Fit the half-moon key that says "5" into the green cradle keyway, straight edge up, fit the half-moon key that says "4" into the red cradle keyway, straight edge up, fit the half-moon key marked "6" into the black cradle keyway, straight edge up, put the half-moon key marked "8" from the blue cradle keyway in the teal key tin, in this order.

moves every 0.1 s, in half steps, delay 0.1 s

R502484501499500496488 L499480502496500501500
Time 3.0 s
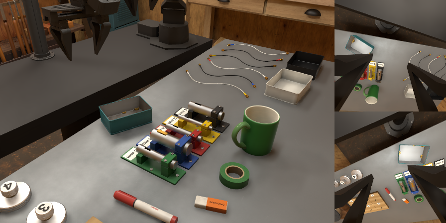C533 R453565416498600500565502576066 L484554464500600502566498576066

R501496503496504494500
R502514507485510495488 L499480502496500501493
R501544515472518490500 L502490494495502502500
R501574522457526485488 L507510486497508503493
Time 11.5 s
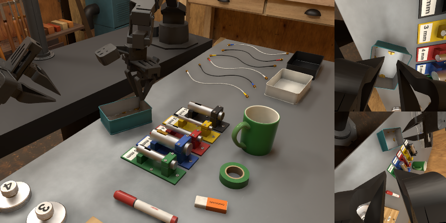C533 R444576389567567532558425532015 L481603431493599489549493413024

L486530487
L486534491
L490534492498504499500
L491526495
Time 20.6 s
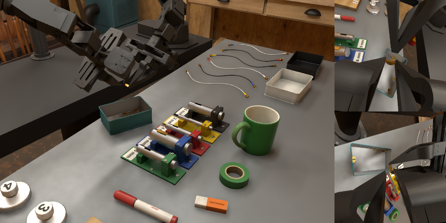C533 R475582419544576549549435558015 L476588424449569448428499569017

R508506520494508498500
R513502517
R516498514499504496500
R518494510500502494500
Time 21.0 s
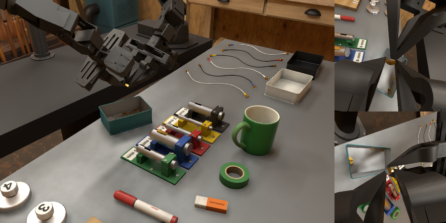C533 R476584422545577544552437557015 L476588424449569448428499569017

R518488508
hold
R512484508500498494500
hold
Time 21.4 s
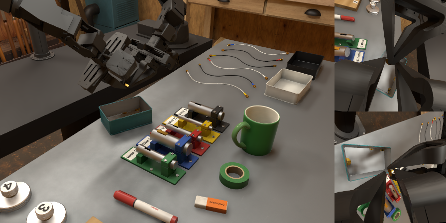C533 R477586422546577544553437557015 L476588424449569448428499569017

hold
hold
R511480506500498494485
hold
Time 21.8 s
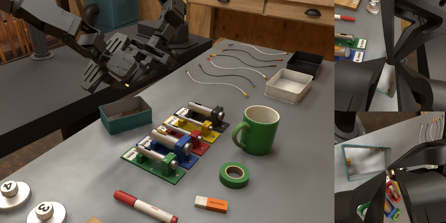C533 R477586422546577544553437557004 L476588424449569448428499569018

R511480506
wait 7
L503450497491498501513
R510480508
L505450498
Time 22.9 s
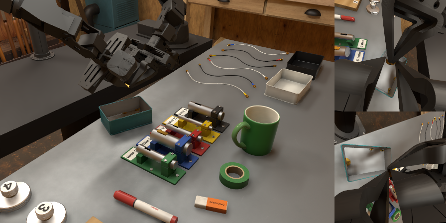C533 R477586422546577544552437557004 L476588424449569448428499569031

R509476505 L509448499
R509464499499498491500 L514440507491500501500
R510454489 L528432518492500499500
R516462465495498496500 L544422538497498497500
